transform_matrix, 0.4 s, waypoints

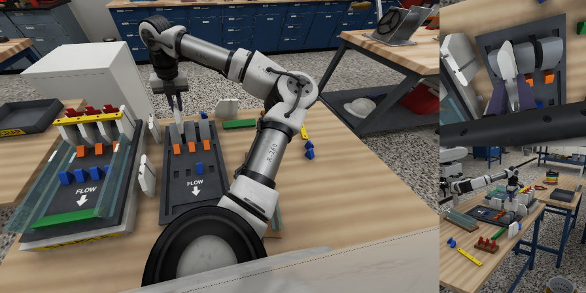R 717 61 172, 0 1 -100, 0 -100 -1, 16. Base. Head -10 52. Camera 244 -14 507, 61 -11 -78, -18 -98 0
matrix: 1.000 -0.005 0.001 0.717 -0.005 -1.000 0.005 0.061 0.001 -0.005 -1.000 0.172; gripper: 0.016
base: 0.000 0.000 0.000
head: -0.182 0.899

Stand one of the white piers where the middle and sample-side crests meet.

matrix: 1.000 -0.004 -0.001 0.717 -0.004 -1.000 -0.002 0.061 -0.001 0.002 -1.000 0.158; gripper: 0.000
